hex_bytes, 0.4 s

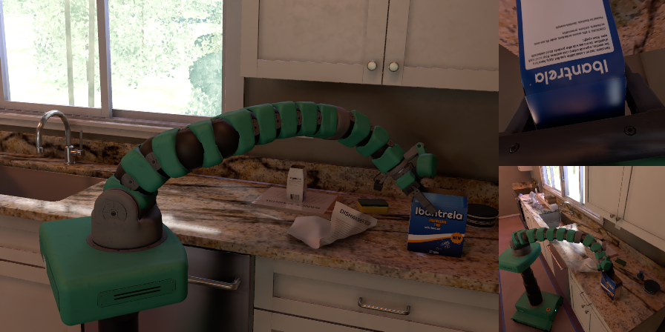R 525 485 1448, 68 70 -21, 30 0 95, 71. Camera 619, 1 26 97, 100 -3 0

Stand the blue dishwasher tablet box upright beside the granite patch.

7A27FB78C7DA7FE7CE726
